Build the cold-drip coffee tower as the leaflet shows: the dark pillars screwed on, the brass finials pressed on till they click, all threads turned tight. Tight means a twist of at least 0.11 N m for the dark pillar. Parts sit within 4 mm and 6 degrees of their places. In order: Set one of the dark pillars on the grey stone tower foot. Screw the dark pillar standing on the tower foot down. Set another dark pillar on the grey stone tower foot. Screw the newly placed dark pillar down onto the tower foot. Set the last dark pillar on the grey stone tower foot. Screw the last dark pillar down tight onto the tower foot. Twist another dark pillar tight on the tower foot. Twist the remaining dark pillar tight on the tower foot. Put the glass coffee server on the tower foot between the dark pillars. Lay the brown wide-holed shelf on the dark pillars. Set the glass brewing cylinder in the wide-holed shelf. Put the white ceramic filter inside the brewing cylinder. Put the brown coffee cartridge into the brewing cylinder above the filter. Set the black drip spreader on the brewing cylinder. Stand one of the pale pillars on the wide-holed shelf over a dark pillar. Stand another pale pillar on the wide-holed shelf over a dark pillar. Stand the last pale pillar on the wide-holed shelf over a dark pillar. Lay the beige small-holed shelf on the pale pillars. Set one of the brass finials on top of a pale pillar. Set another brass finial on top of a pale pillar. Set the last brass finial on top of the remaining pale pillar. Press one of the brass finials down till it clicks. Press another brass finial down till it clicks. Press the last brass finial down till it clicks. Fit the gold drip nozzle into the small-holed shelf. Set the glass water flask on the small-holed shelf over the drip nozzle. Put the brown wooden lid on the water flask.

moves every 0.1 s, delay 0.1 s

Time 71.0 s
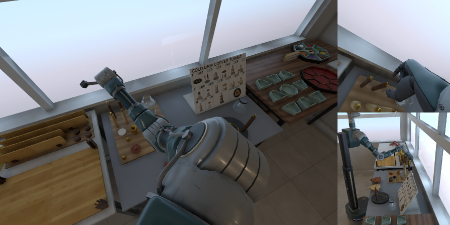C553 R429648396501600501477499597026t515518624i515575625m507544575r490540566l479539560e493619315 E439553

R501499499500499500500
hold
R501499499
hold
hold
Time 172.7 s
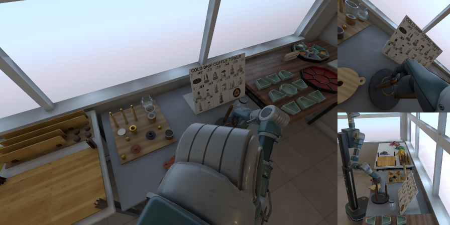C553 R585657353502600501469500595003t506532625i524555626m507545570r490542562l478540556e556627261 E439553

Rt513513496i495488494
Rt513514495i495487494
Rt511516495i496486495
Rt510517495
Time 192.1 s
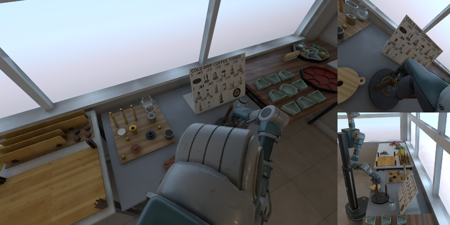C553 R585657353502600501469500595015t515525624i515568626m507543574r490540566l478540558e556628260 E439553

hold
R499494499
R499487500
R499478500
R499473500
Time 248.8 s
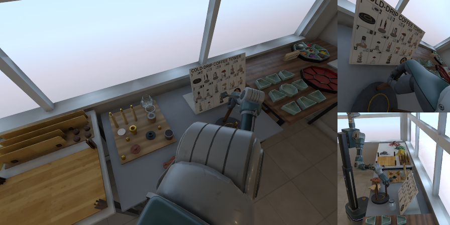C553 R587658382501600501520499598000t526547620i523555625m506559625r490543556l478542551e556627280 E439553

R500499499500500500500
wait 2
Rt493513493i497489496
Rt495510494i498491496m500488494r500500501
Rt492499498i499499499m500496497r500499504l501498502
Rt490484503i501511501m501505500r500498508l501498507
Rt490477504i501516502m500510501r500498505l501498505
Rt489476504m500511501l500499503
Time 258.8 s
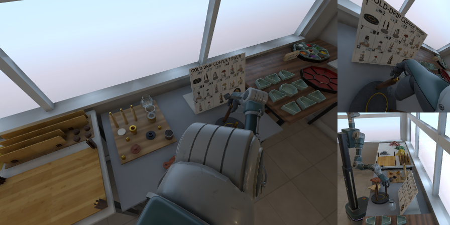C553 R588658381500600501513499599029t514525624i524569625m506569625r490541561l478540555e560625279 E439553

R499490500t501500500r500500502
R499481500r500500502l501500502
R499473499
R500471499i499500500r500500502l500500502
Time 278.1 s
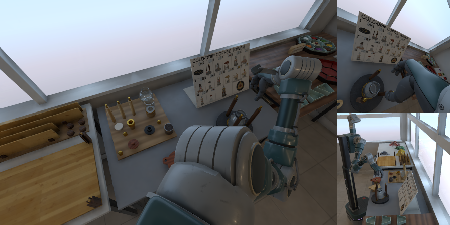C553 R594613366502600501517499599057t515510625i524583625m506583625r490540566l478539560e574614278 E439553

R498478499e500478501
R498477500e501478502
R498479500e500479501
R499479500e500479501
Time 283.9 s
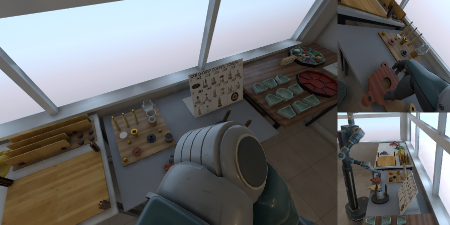C553 R515692312501600502421500562096t515483620i524617616m506611621r488574614l477550596e574606237 E439553

Rt500480487i497511493l492571492
Rt501492493i498505496m499507494r500517493l498534482
Rr500510495l502509491
Rt500502501i500498502m500500501r500503499l502501498
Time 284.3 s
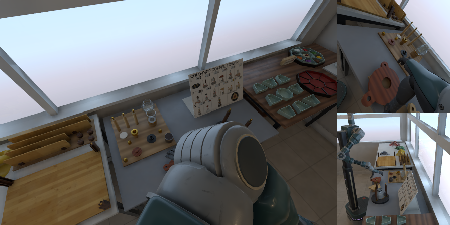C553 R515692312501600502421500562096t515464607i521629608m504628610r487625608l470620589e575606237 E439553

R499503500t500505504i500495504m500496504r500497503l501499502
R499508500t500504504r500495504l501499502
R498513500t500505504i500494504m500495504r500496504
R498518500t500504503i500495504m500495504r500496504l501496504
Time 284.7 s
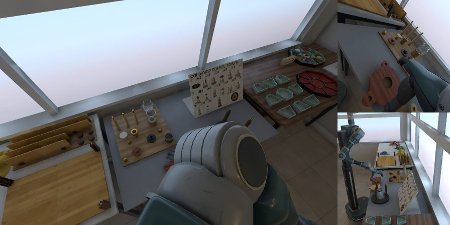C553 R515694312501600501422500562096t515468610i521625611m504626612r487625610l471620589e574607238 E439553

R498518500500500500500t500503503m500495504r500496504l501495505
R499514499t500502502i500496503m500495504r500495504l501495505
R499508499t500502502i500495504m500495504r500494504l500495505
Rt500503501m500495503r500494504l500495504
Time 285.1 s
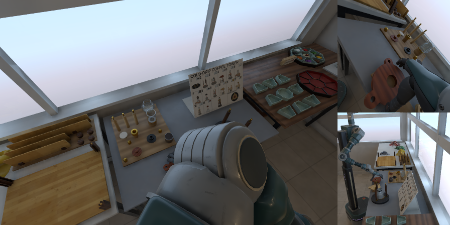C553 R515701312501600501422500562096t515472614i521618616m504619618r488619615l472614595e573609241 E439553

Rt500504502i500495504m500494504r500494504l500495504
Rt500504502i500494503m500495503r500494503l500496503
Rt500504503i500493504m500495503r500494503l500496503
Rt500505503i500498501m500495503r500494503l500494504
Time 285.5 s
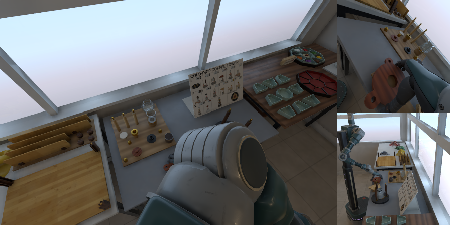C553 R514701312501600501422500562096t515477617i521612621m504612622r488611619l472608600e573610241 E439553

Rt500505503m500495503l500494504
Rt500500499m500495502r500496501l500495503
Rt500498499m500494501r500495501
Rt500508503i500494502m500498500r500497500l500501500
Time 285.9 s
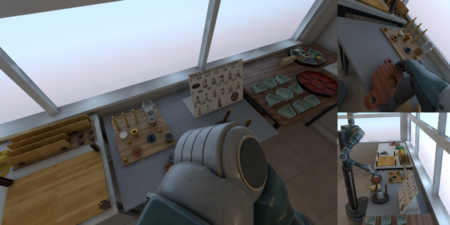C553 R515701312501600501422500562096t515478618i521613620m504608625r488606621l472602604e573609241 E439553

Rt500520506i500490503m500497500
Rt500529507i500486504m500495501l500501500
Ri499485505m500491502r500495501
Rt498523504i499482506m500489502r500492502
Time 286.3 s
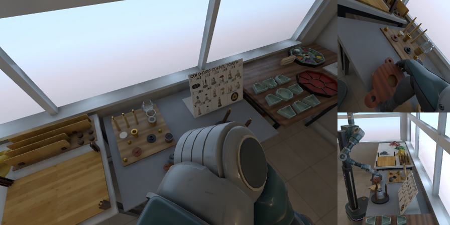C553 R515701312501600501422500562096t516484621i522613620m504610624r487607621l472602603e573609241 E439553

Rt498522504m501488502
R498495501r501493502
R498487502500501500500t497523504
R502477512500504500500
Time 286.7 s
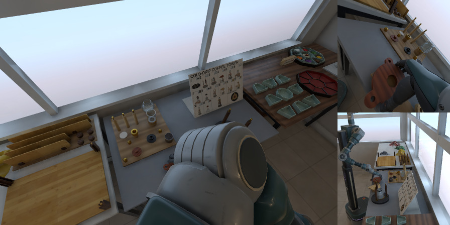C553 R515699312501600501422500562096t516483621i522613621m504609624r487605621l472603603e573609240 E439553

R506470524500508501500e497501497
R512468535500511501500
R518469540500512500500
R524470541501513499500t496521503i498482505r502494501
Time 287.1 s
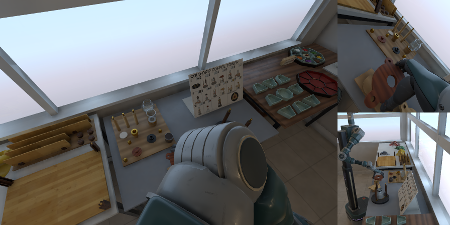C553 R518688323500600501430499571096t516483621i522613621m504609624r487605621l472603603e573609239 E439553

R528472539501514499500
R531473536500515500500
R532473535500516500500r502492502e501504511
R534473533500516500500
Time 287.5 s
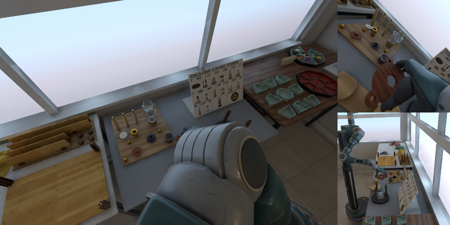C553 R531676339500600501446499584096t516484622i522613620m504610624r487606621l472603603e574610244 E439553

R536473531500517499500
R539474529500517499500t495519503i497480506r503492502
R540475527501516500500
R542476525501516500500
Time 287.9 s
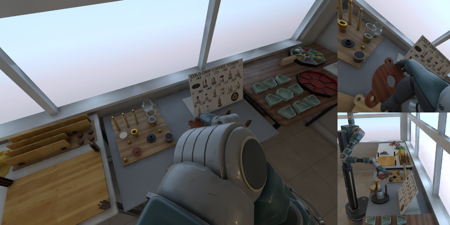C553 R549663354500600501471499596096t515484621i522613620m504610624r487606622l472603603e576610250 E439553

R544476523500516499500
R545477521500516499500
R546478519500515499500
R549482516500514499500
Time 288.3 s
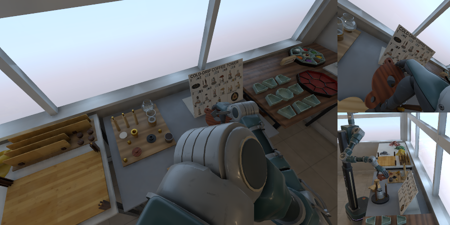C553 R566655362501600501492499600096t515483621i522613621m504610624r487605622l472603603e579609254 E439553

R551485512500513499500t496519503r503493501
R550494506500512500500
R546503501501511500500
R532512497501508499500
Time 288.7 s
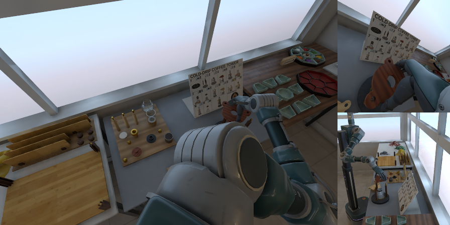C553 R590651366500600501512499599096t514483621i522613621m504610624r487605621l472603603e583605259 E439553

R515517497t497518503r503492502
R503514498
hold
hold
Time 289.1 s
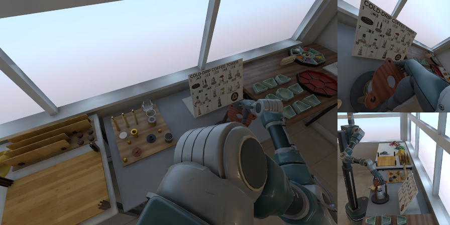C553 R594656366501600501515499599096t515483621i522613621m504610624r487605622l472603603e582606258 E439553

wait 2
Rt497517502i497480505r503493502
hold
R498499499
hold
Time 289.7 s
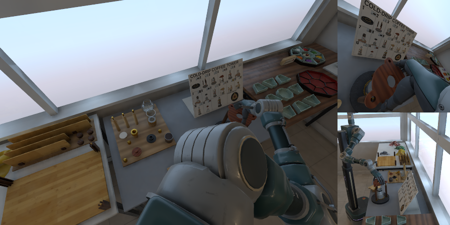C553 R594656366501600501515499599096t515484621i522613621m504610624r487606622l472603603e582606258 E439553

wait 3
Ri496479506m500487502
hold
hold
R498499500499500500500
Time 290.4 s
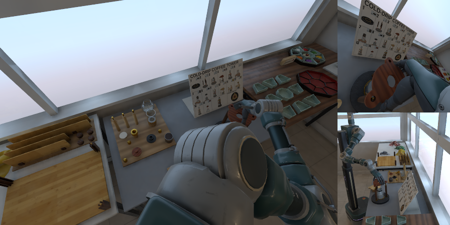C553 R594656366501600501515499599096t516484621i521613621m504610624r487606622l472603603e582606258 E439553

R498501500498500499500e499503505
R499503500
R499503500498500499500
R499503500
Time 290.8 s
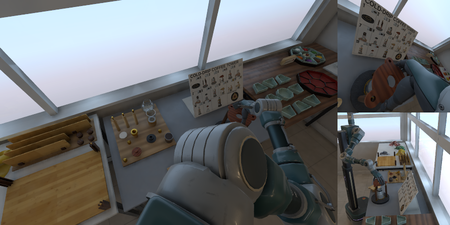C553 R594657366502600499515500599096t516484621i521613621m504610624r487606622l472603603e581607259 E439553

R498504499i497478506r504493501
R498504499
R498504499
R499504500
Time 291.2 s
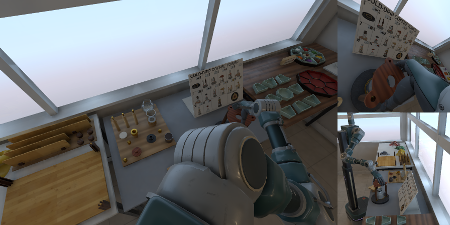C553 R594659366503600498515502599096t516484621i521613621m504610624r488606622l472603603e581607260 E439553

R499505500
R499504500
R499504499
R499504499500500499500
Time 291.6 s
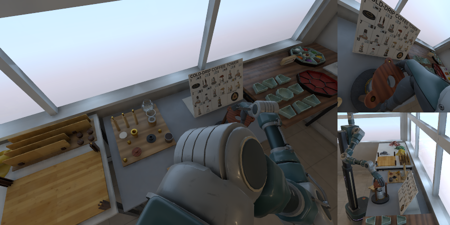C553 R594661366503600498515502599096t516484621i521613621m504609625r488606622l472603603e581608260 E439553

R498504499
R498504499
R498504499t495517503i497477506m502488502r503492502
R499504500
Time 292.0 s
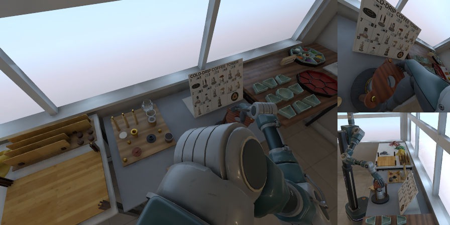C553 R594663366503600498515502599096t515483621i521613621m504609625r489606622l472603603e580609260 E439553

R499505500
R498505499
R498504499i498479505r501494501
R499503499
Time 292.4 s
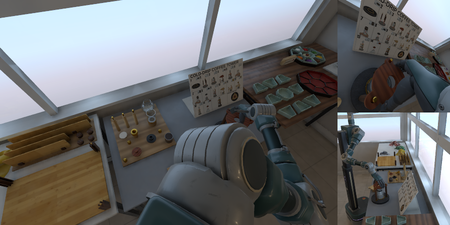C553 R594665366503600498515501599096t515482621i521612621m504608625r490605622l472603603e579609260 E439553

R499503499
R499499499
hold
hold
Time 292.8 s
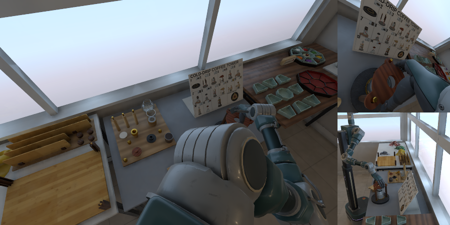C553 R595665366503600498515501599096t515482621i521611621m504608625r489605622l472603603e579609260 E439553

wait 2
Rt497519503i498480505m501490501r500493502
Rt499509502i499490503m501495501r500497501
Rt500499500i500499500m500499500r500499500
Rt500498499i500501500m500501500r500501500l500501499
Rt499498499i500501499m500501499r500501499l500502499
Rt499499499i500502499m500502499r500502499l500503498
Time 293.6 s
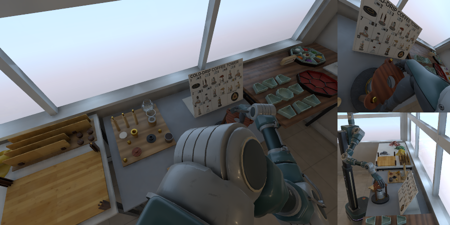C553 R595665366503600498515502599096t515479620i522613620m504610625r489606622l472603603e579609260 E439553

Rt499498498i500502498m500503498r501503498l500503498
Rt500494496i499507494m500509493r500511494l501506496
Rt499496497m500507495r499511494
Rt499498498i499504497m500505496l500507495
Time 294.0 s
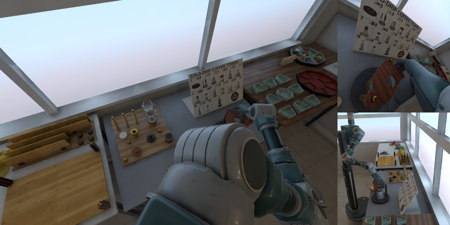C553 R595665366503600498515502599096t515475617i521619615m504617619r489616617l473608599e579609260 E439553

Rt501501499i500499501l500505496
R498497500t501501500i500497503l499505496
R498492500
R499485499i500499501r499500500
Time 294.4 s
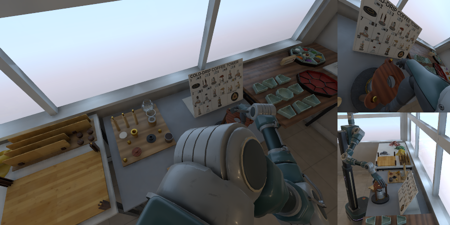C553 R594664366503600498515502599096t515476616i521618616m504618618r488619615l472613596e579609260 E439553

R499480499
R499479500l500501499
R499482500
R498489500
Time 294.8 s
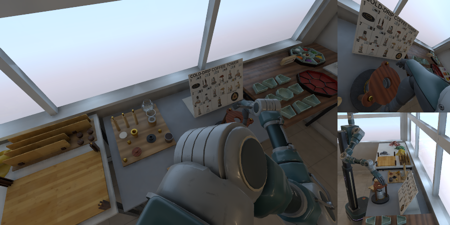C553 R595657366503600498515501599096t515476616i521618617m504618618r487619615l472614595e582607260 E439553

R498495500
R499498500
hold
hold
Ri500499500
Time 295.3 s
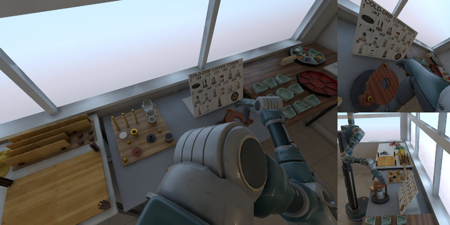C553 R594655366503600498515502599096t515476616i521618617m504618618r487619615l472614595e582606260 E439553

Rt500502502i501497503m500498502r500492502l500501500
Rt502506504i502493505m501494504r500459502l501480510
Rt503509506i503490507m502490506r502428477l504444506
Rt501510505i502491505m502490505r502435457l507428479
Rt499507503r504463455l506447456
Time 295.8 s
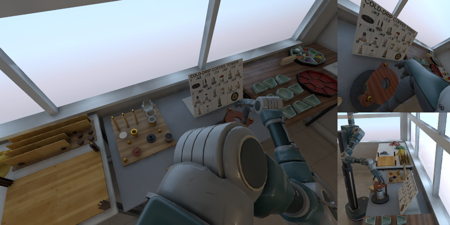C553 R595655366503600498515502599096t517482621i523610622m505611623r487560607l473576606e582606260 E439553

Rl504479459
Rm500499501l501497482
Rr500499494l501500495
Rr500500495l500500498
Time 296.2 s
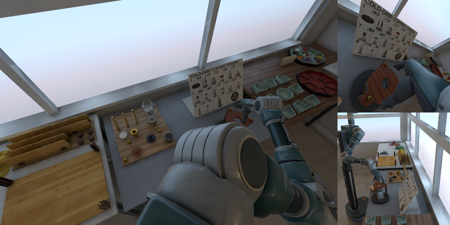C553 R594655366503600498515502599096t516488623i524606624m506607625r490540570l479538562e582606259 E439553

Rr500500498l500500498
R497498500t499508501i500494501m500497500r500500498l500500499
R491494501t499514501i500488501m500491500
R482490502t500511501i500485501m500488500
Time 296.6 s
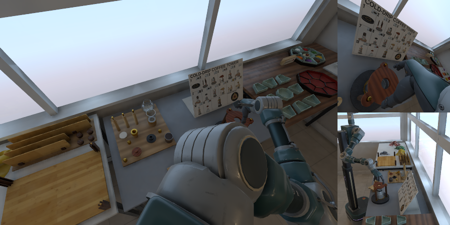C553 R594654366503600498515502599096t515492624i524602625m506605625r490540567l479539560e582606260 E439553

R467491505500499500500t500506500i500495500m500488500
R453494508t500504500i500496500m500495500
R445497509500498500500m500496500
R443499510t500509501i500495501l500501499
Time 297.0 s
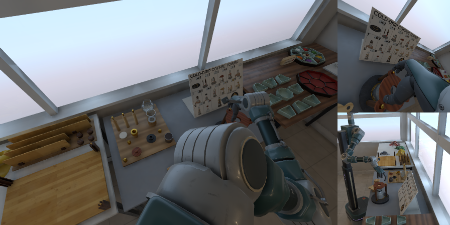C553 R579651368503600498514501599075t515502624i524592625m506593625r490540566l479539560e580608261 E439553

R442501510501498501500t500501500i500499500l500501500
R442502509t500499500
R442502508500498500500
R442502509500498500500
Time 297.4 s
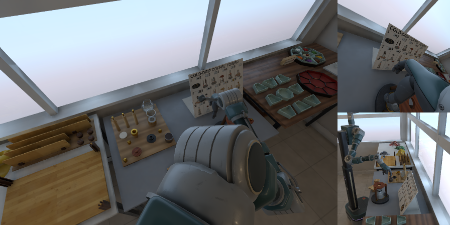C553 R553652373503600499511500599072t515504624i524590625m506591625r490540566l479539560e572617270 E439553

R442504510500498500500
R442505510500498501500
R442504510501498501500
R443505509501498501500
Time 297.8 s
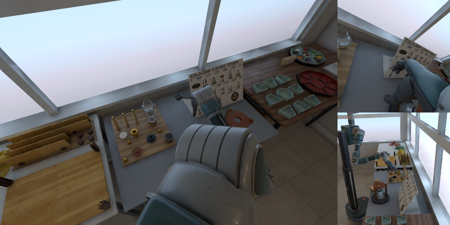C553 R529654377502600500509500600072t515504624i524590625m506591625r490540566l479540560e562624279 E439553

R443506508500498500500
R443506508500498500500
R443507509501498500500
R443507509501498501500e467507523
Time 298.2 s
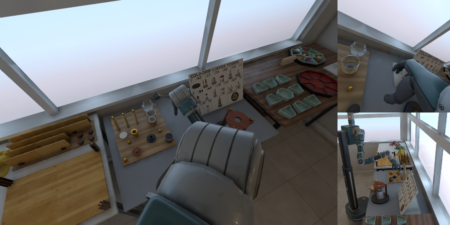C553 R508656381502600500506499600072t515504624i524590625m506591625r490540566l479540560e552628287 E439553

R444509508e466505522
R446511508501499500500
R449516507501498500500
R456519506
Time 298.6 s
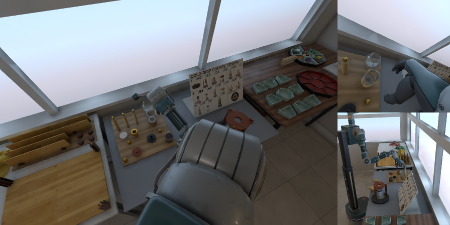C553 R485661385502600502505498600072t515504624i524590625m506591625r490540566l479540560e537630296 E439553

R471520503500499501500
R487517500
R497510499
hold
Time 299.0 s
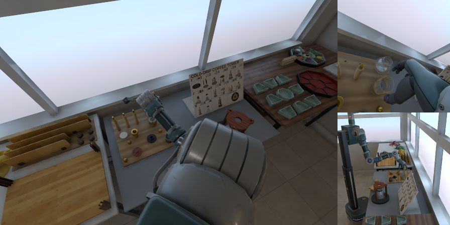C553 R475669387501600501503499600072t515504624i524590625m506591625r490540566l479540560e528631298 E439553

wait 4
R502499498
hold
hold
hold
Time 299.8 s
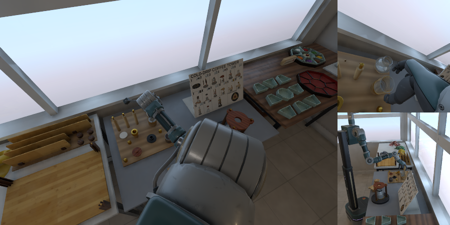C553 R475669387501600501503499600072t515504624i524590625m506591625r490540566l479540560e528631298 E439553

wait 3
R501504498t500505500i500495500m500495500
R501509498
R501515498t500505500i500495500m500495500
R500518499t500505500i500495500m500495500
R500516499t500504500i500495500m500495500
